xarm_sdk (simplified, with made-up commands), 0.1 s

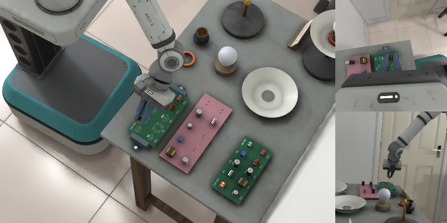R 518 -251 890, -9 -58 -81, -99 15 0, 11. Camera 883 -785 2357, -19 37 -91, 87 50 2
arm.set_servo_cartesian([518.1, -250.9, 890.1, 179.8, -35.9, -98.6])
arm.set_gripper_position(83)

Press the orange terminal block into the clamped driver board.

arm.set_servo_cartesian([516.8, -250.7, 874.9, 179.8, -35.9, -95.1])
arm.set_gripper_position(0)
